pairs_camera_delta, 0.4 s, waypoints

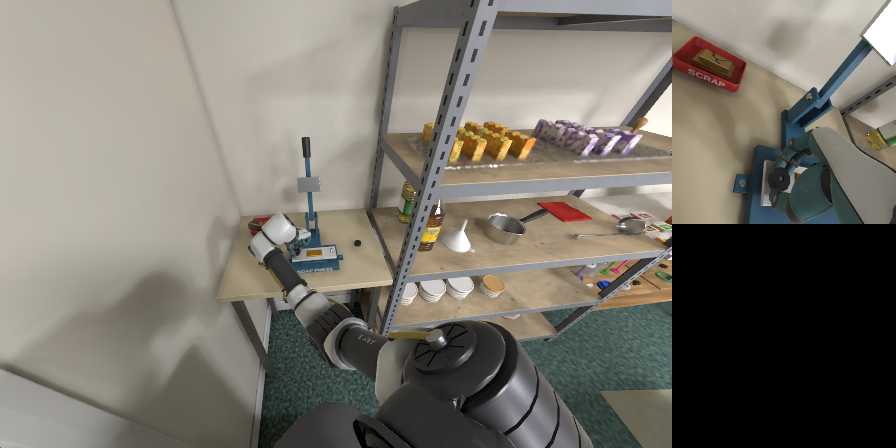R -148 101 831, -2 79 62, 26 -59 76, 21, tips 15 28 124, 24 64 125, 6 63 125, -10 41 58, -21 40 53. Base. Head -44 38. Camera 658, 1 -78 -62

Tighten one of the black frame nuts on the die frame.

position x=-1 y=+0 z=+0 rotation rx=-0.3 ry=+33.9 rz=+26.3 grip=-15 thumb thumb_x=+2 thumb_y=+13 thumb_z=-3 index index_x=-1 index_y=-9 index_z=-3 middle middle_x=+0 middle_y=-7 middle_z=-3 ring ring_x=+0 ring_y=+1 ring_z=-1 little little_x=+0 little_y=+1 little_z=-2 | base forward=+0 left=+0 turn_left=+0.0
